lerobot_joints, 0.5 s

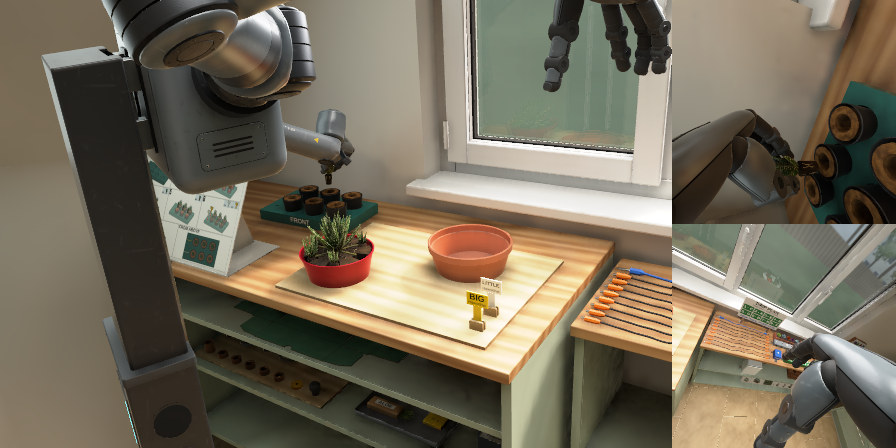R joints 87 146 -72 136 113 -60 12, 382 -448 1361, 0 0 -100, 100 0 0, 96, tips 17 -13 122, 29 106 123, 6 107 125, -18 107 121. L joints 13 56 -34 70 1 -57 46, 524 633 946, -26 61 -75, -92 -39 0, 19, tips 17 -23 123, 25 -59 125, 6 -59 124, -14 -43 56. Torso joints 844. Base. Camera -189 -998 1520, 37 84 -39, 89 -44 -10
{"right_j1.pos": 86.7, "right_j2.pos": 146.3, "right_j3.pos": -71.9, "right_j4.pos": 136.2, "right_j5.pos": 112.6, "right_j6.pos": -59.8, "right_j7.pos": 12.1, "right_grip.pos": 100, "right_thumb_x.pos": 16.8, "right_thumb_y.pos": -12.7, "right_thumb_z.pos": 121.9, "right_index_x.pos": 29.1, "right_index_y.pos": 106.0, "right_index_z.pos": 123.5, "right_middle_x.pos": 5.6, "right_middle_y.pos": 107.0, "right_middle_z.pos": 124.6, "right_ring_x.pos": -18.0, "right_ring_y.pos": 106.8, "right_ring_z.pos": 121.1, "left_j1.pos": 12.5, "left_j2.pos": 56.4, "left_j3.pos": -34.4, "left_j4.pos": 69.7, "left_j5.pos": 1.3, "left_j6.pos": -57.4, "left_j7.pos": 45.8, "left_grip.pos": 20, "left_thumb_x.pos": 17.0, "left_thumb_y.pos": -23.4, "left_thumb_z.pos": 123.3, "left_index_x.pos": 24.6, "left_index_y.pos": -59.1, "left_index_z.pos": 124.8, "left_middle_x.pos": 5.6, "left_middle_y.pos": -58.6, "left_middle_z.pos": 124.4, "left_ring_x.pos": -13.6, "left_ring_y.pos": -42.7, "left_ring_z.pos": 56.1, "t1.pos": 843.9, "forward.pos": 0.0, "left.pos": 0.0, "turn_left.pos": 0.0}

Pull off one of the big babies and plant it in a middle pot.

{"right_j1.pos": 86.7, "right_j2.pos": 146.3, "right_j3.pos": -71.8, "right_j4.pos": 136.2, "right_j5.pos": 112.6, "right_j6.pos": -59.8, "right_j7.pos": 12.2, "right_grip.pos": 100, "right_thumb_x.pos": 16.8, "right_thumb_y.pos": -12.7, "right_thumb_z.pos": 121.9, "right_index_x.pos": 29.1, "right_index_y.pos": 105.9, "right_index_z.pos": 123.5, "right_middle_x.pos": 5.6, "right_middle_y.pos": 107.0, "right_middle_z.pos": 124.6, "right_ring_x.pos": -18.0, "right_ring_y.pos": 106.8, "right_ring_z.pos": 121.1, "left_j1.pos": 13.7, "left_j2.pos": 55.6, "left_j3.pos": -35.0, "left_j4.pos": 64.8, "left_j5.pos": 0.9, "left_j6.pos": -53.5, "left_j7.pos": 45.7, "left_grip.pos": 4, "left_thumb_x.pos": 17.9, "left_thumb_y.pos": -38.4, "left_thumb_z.pos": 119.7, "left_index_x.pos": 23.6, "left_index_y.pos": -50.6, "left_index_z.pos": 121.7, "left_middle_x.pos": 5.6, "left_middle_y.pos": -51.3, "left_middle_z.pos": 121.3, "left_ring_x.pos": -13.4, "left_ring_y.pos": -42.6, "left_ring_z.pos": 56.2, "t1.pos": 843.9, "forward.pos": 0.0, "left.pos": 0.1, "turn_left.pos": 0.0}
